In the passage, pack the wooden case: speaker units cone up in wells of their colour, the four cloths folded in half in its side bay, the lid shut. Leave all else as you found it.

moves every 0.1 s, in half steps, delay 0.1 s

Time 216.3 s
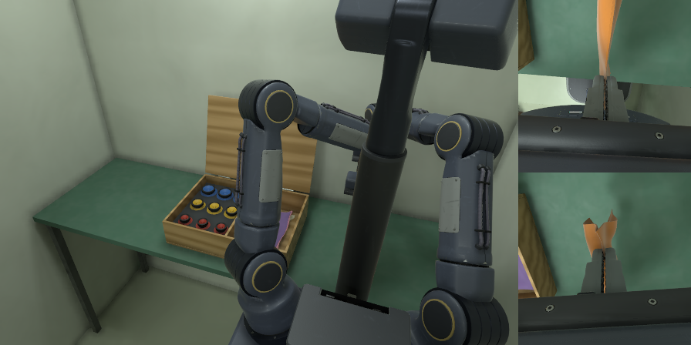C532 R586651472500600500595500467002e603574398 L572650430500600501594500467002e505559404

hold
hold
hold
hold
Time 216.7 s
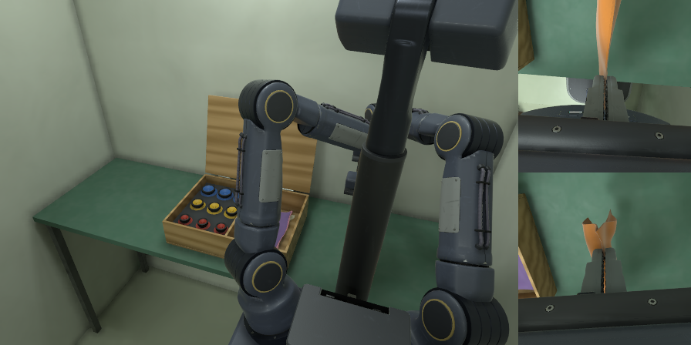C532 R586651472500600500595500467002e603574398 L572650430500600501594500467002e505559404

hold
hold
hold
hold
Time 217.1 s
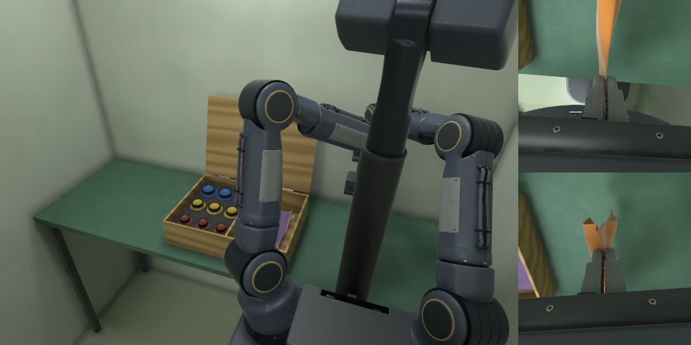C532 R586651472500600500595500467002e603574398 L572650430500600501594500467002e505559404

hold
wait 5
B500502500
B500510500
B500523500
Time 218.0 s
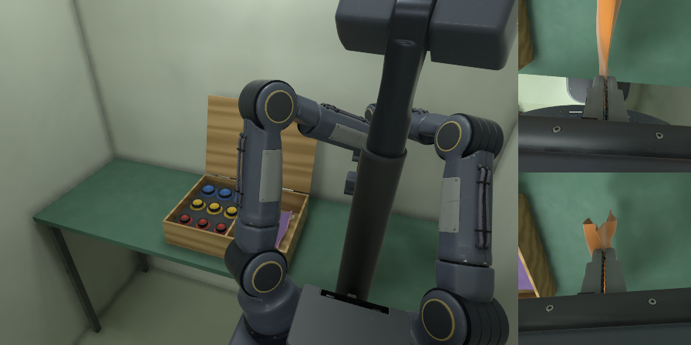C532 R586651473500600500595500467002e602574399 L571650430500600501594500467002e504559405

B500537500
B500548500
L496502500 B500556499
B500560499
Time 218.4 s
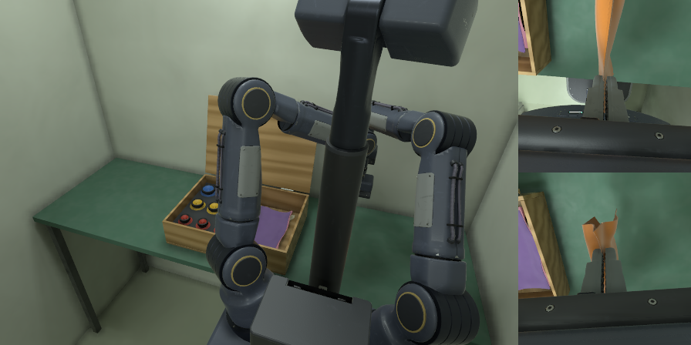C532 R570651478500600500594500467002e584574405 L555650436500600501594500467002e486559411

B499563500
B499562500
R500498500 B500556500
B500549500
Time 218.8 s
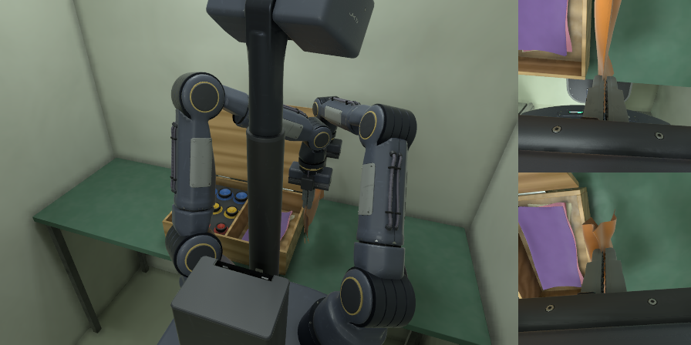C532 R548651485500600500594500467002e565574411 L533650443500600501594500467002e467559417

B500538500
B500525500
B500511500
hold
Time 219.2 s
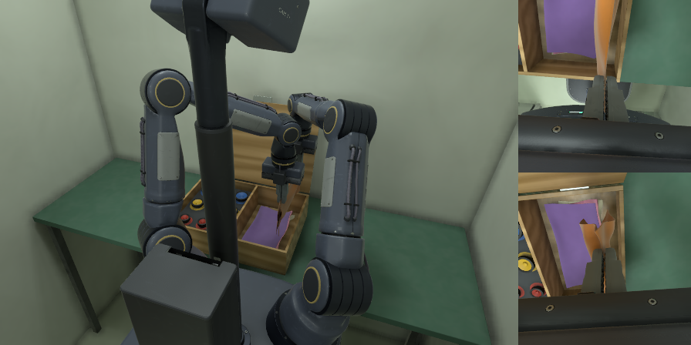C532 R532650491500600500594500467002e549574417 L517650449500600501594500467002e451559423

hold
hold
hold
R499500497500500500500
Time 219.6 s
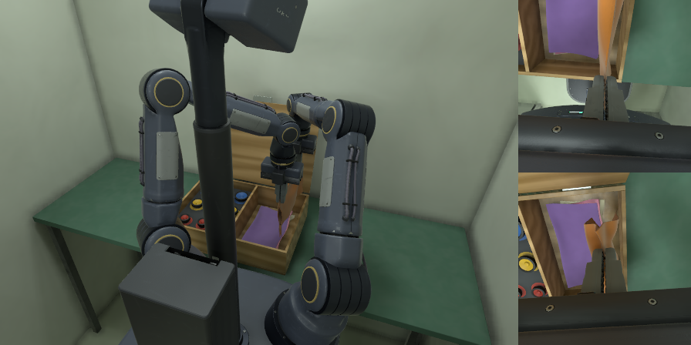C532 R532651491500600500594500467002e549574417 L517650449500600501594500467002e451559423

hold
hold
hold
hold
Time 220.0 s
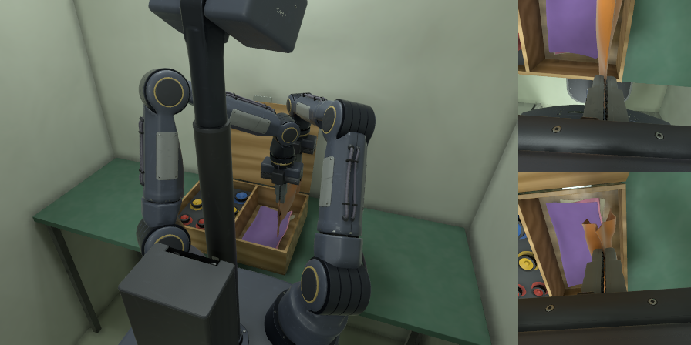C532 R532650491499600500594500467002e549574417 L517650449500600501594500467002e451559423

hold
hold
R500502500
hold
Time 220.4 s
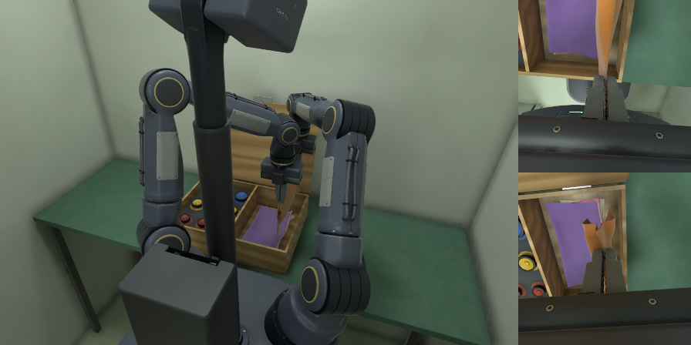C532 R532650491500600500594500467002e549574417 L517650449500600501594500467002e451559423

hold
hold
hold
hold
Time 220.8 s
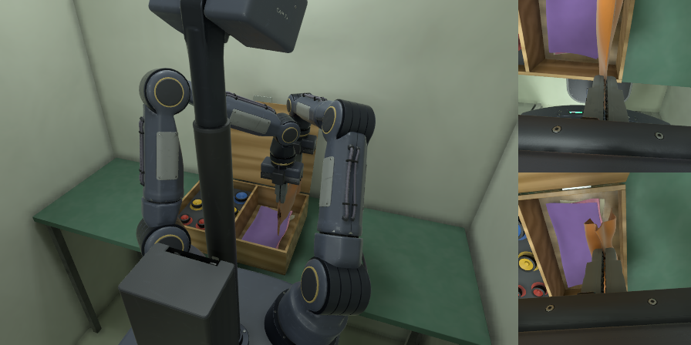C532 R532651491500600500594500467002e549574417 L517650449500600501594500467002e451559423

hold
hold
hold
hold
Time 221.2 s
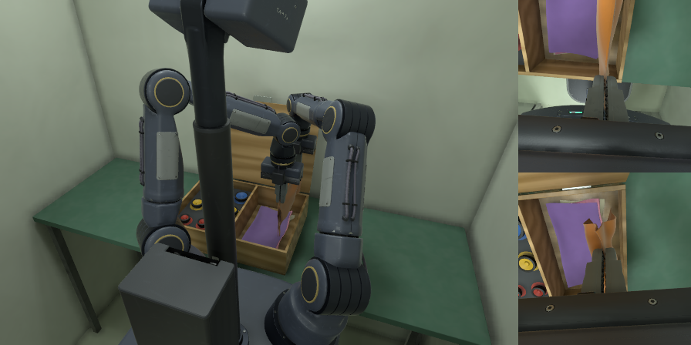C532 R532651491500600500594500467002e549574417 L517650449500600501594500467002e451559423

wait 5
R498508499 L498508499
R498516499 L498516499
R497526501 L497526498
R497530501 L497532498
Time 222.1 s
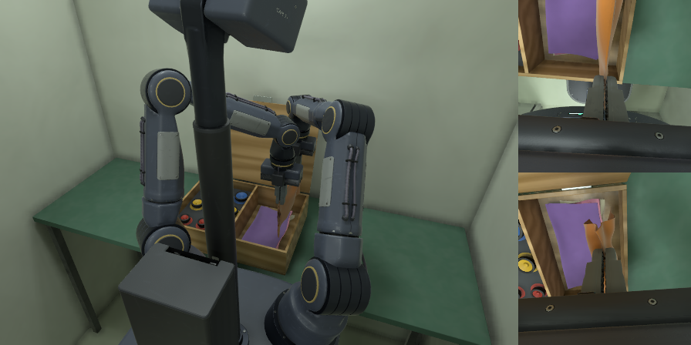C532 R531653491500600500594500467002e549575418 L517653449500600501594500467002e452559424

R498534499 L496534500
R498532499 L497532498498500499500
R497534501 L497534498
R497534501 L496534500
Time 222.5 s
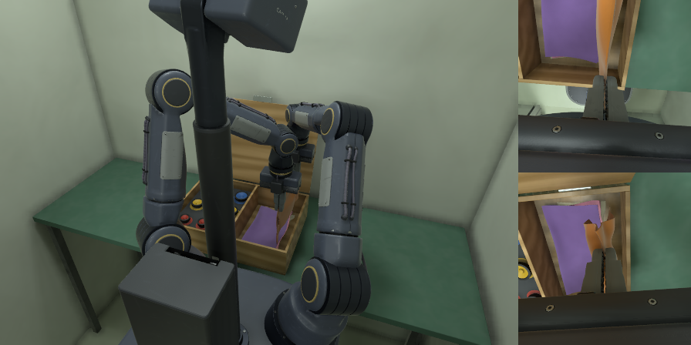C532 R531660491500600500594500467002e549576419 L516659449500600500594500467002e454560425

R497534501 L496534500
R496532500 L497534498
R496532500 L497534498
R496534500501500498500 L496534500
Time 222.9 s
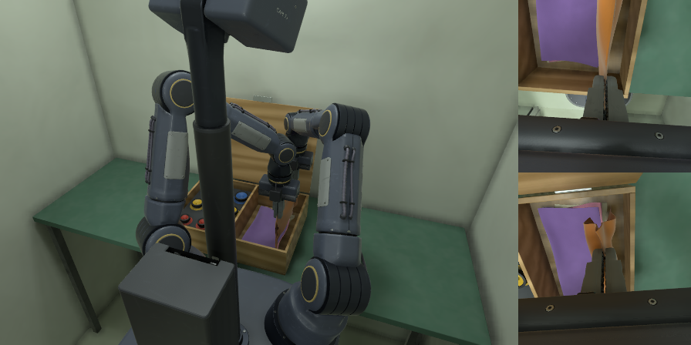C532 R530667492500600500594500467002e548578421 L516667449500600500594500467002e457561427

R493534503 L493534500
R489530503499500497500 L489532503499500497500
R486528503499500494500 L486530503499500494500
R481528505500500493500 L482528503497500493500
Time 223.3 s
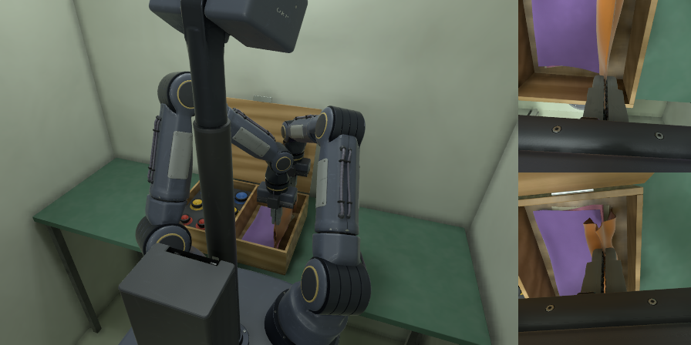C532 R529673492501600499594499467002e547581424 L514673450501600500594499467002e459562430

R481528505499500494500 L481526505497500493500
R481528505499500494500 L479526503497500493500
R481526505498500492500 L481528505499500494500
R481526505498500492500 L481526505500500493500
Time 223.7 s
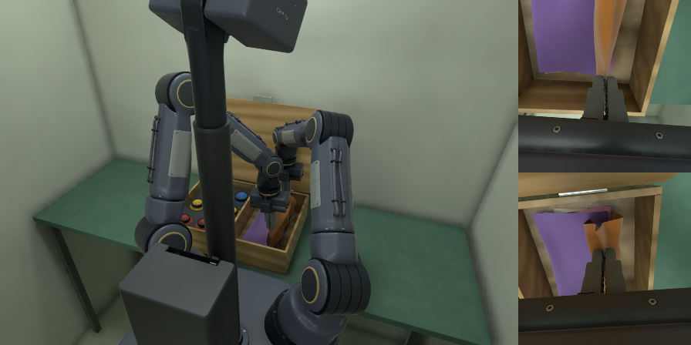C532 R524680494507600498594493467002e540585429 L510680452507600498594493467002e457564433

R480526506497500493500 L479526503498500492500
R479524508497500493500 L478524505497500493500
R477524507498500492500 L478524505497500493500
R477522507499500490500 L475522506496500491500
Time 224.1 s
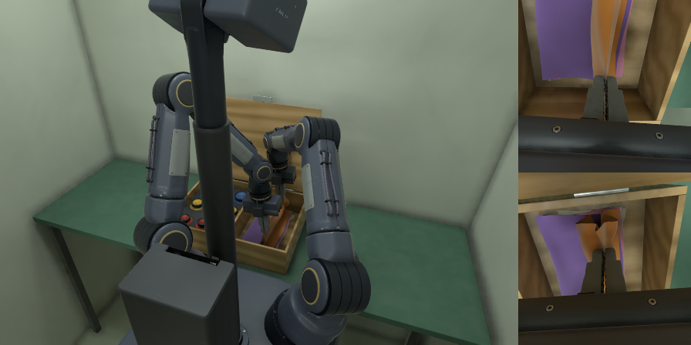C532 R520685495512599495594487467002e534591432 L505685453512599496594487467002e454565437

R475520506499500490500 L475522506497500489500
R477520507497500489500 L475520506497500489500
R477520507497500489500 L475520506496500491500
R474520508496500491500 L474520508496500491500
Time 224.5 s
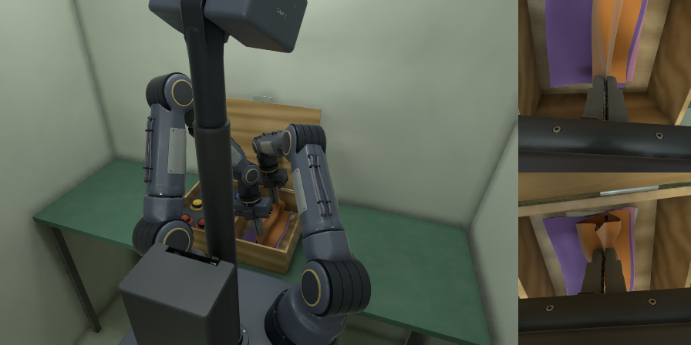C532 R515689497519598493593480468002e529595434 L501689455519598494593480468002e450567440

R471518508496500491500 L474518508496500491500
R471518508496500491500 L471516508496500491500
R474514508498500492500 L472514506496500491500
R478512505500500493500 L476512504498500492500
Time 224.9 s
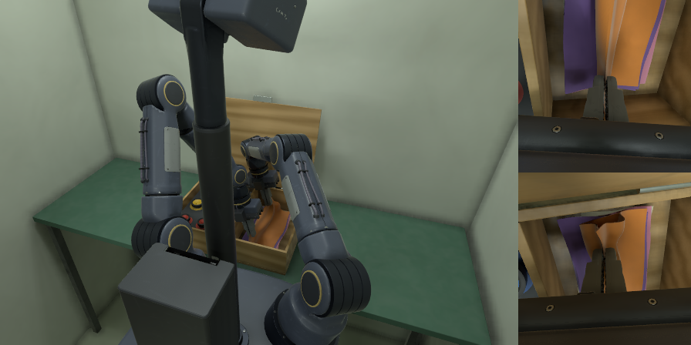C532 R509692499525596491591473468002e521603437 L495692457525596491591473468002e443570445

R483510504500500493500 L483510504499500494500
R489508503 L487508502498500496500
R494504501 L493504500
hold
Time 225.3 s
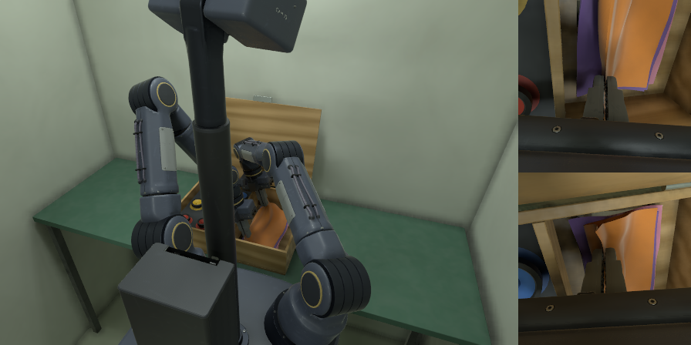C532 R506694500529595490590469468002e517609438 L491694458529595490590469469002e437572448

hold
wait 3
R503500499 L502502497
hold
hold
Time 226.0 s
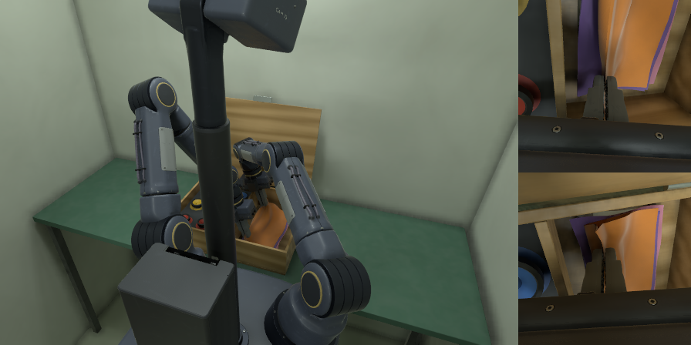C532 R506694500529595490590470469002e516609438 L492694458529595490590469469002e436572448

hold
hold
R501500498500500500516 L499500497500500500516
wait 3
L501502498
hold
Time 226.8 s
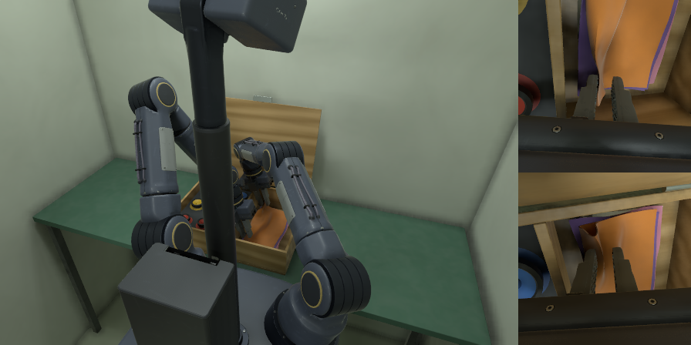C532 R506694500529595490590470469018e517609439 L491694458529595490590469469018e436572448

hold
hold
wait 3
R498486499501498503500 L498484499502500504500
R496468500503498507500 L497466501504500509500
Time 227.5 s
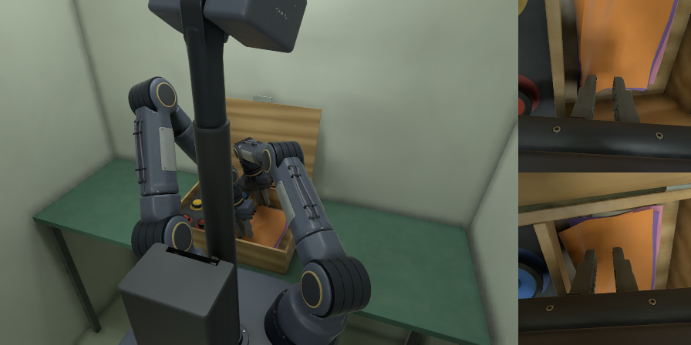C532 R506694500529595490590470469018e517609439 L491694458529595490590469469018e436572448

R494448499506500513500 L496446500505500515500
R497438498507500519500 L498438499507500519500
R508434495506500520500 L509436496507500519500
R521436492506500518500 L521438492506500518500
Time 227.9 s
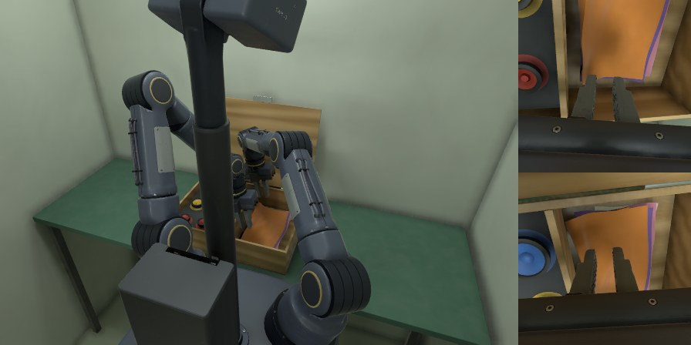C532 R505682500519598494593480468018e521600436 L491682458518598494593481468018e438565438

R532442487505500515500 L532442487507500516500
R538444484505500515520 L538446484505500515520
R538452484505500515500 L538452484503500514500
R534458486504500512500 L534458486504500512500
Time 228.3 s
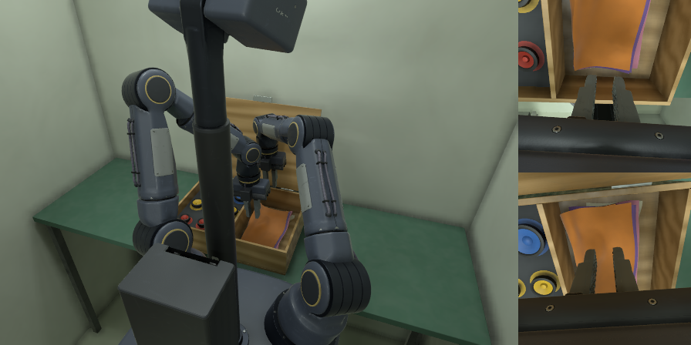C532 R513669497506600499595494468018e534585428 L499668455505600498594494467018e442560429

R526466488502500508500 L528468489504500509500
R519474493503500507500 L520478491503500507500
R510490495 L510490495
L504496498
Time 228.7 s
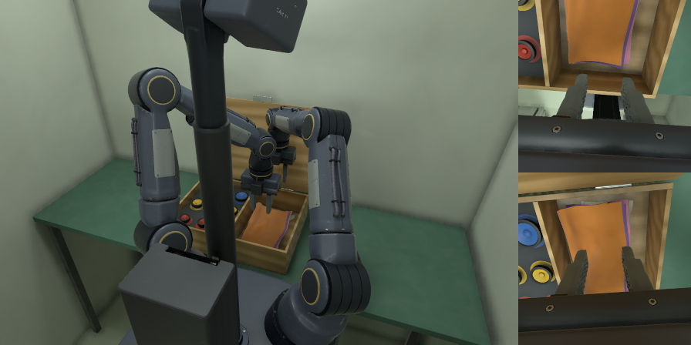C532 R518663496501600501595500468038e540581425 L503663454500600501595500468038e445560427

hold
R498500499
hold
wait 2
R501500498500500500540 L477498502499500502540
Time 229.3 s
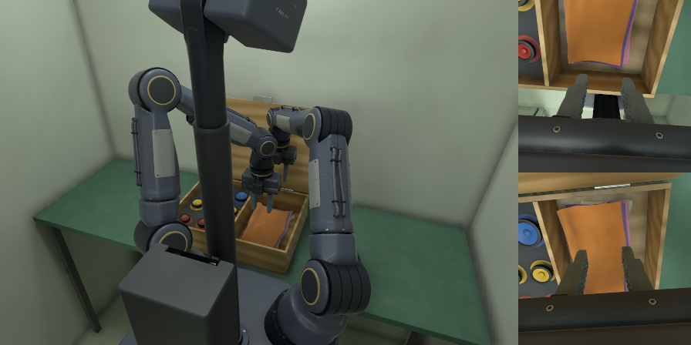C532 R518663496501600500595499468038e540581425 L503663454500600500595500467038e445560427

R501500498500500500540 L451496510499500502540
R499500497500500500540 L424494516500500500540
R498498499500500500540 L408492519500500500540
R494484506506500499535 L400490521500500500540
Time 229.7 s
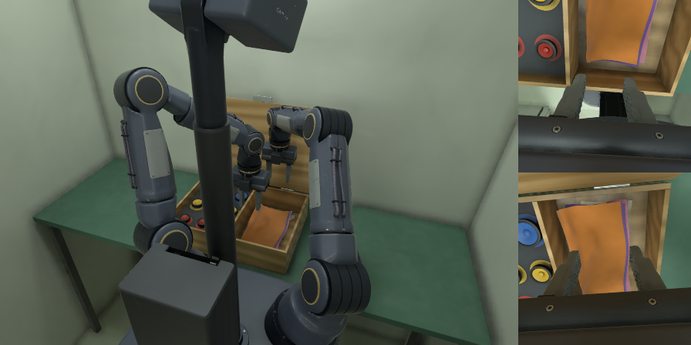C532 R518663496501600500595499468069e540581425 L489661457500600500595500467057e434559423

R490464513514500497500 L400490521500500500533
R486442519521500492500 L400490521
R485428524527500491500 L399490522
R481422526529500492500 L402490522
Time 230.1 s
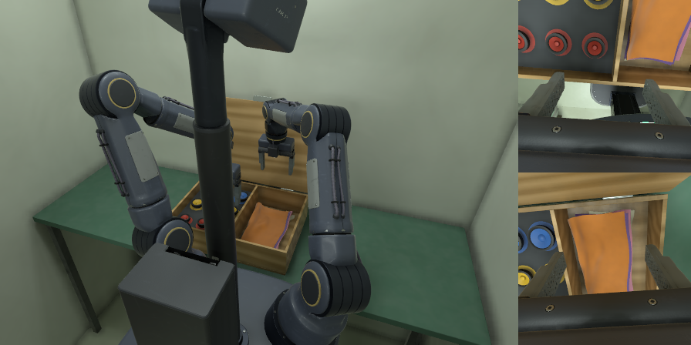C532 R515654499504599511595499468090e538578422 L470659462501600500594499467090e425559416

R483420527530500490500 L402490522
R480420528530500490500 L399492522
R482422529528500489500 L400494521
R483424532528500489500 L402496517501500503500
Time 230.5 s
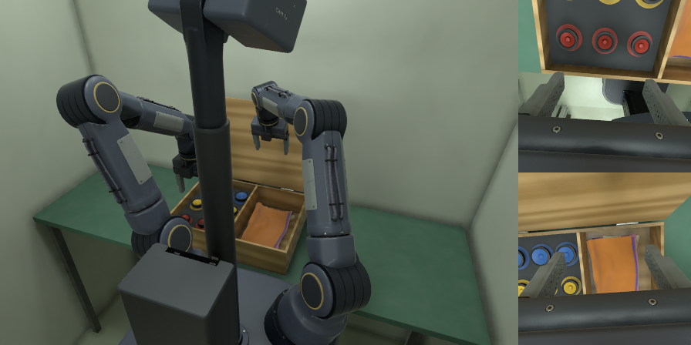C532 R511637505511594532595500468090e533572415 L449657467501600500594499467090e419559407

R482428536530500490500 L401498516
R484436542531500491500 L399500515
R484442544532500489500 L401502516
R484446549532500489500 L401502516
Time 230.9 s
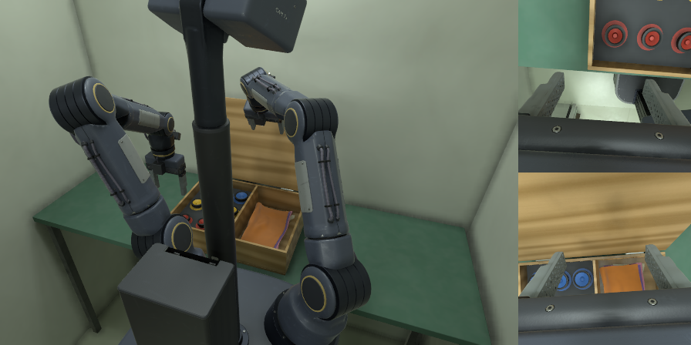C532 R508622514518584552595500468090e528570411 L427657470500600500594500467090e417559404

R483446551532500489500 L401502516
R485446552533500488500 L399500515
R486448550533500488500 L401500516
R486452545530500490500 L409500514
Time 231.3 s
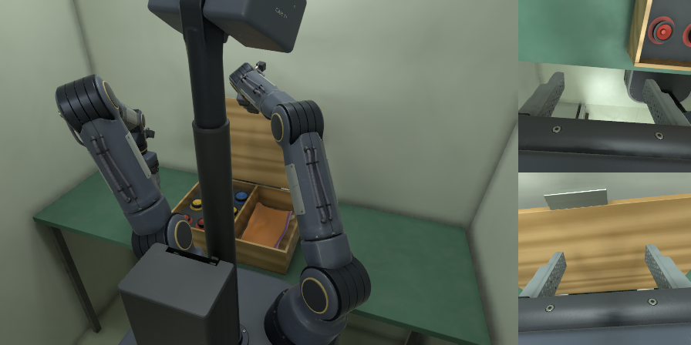C532 R504610525524568570595500467090e521572412 L406657474500600500594500467090e418559407

R485454543527500491500 L417502512
R490466531520500494500 L438502509
R495476520515500495500 L456500506
R498486511509500496500 L477500502
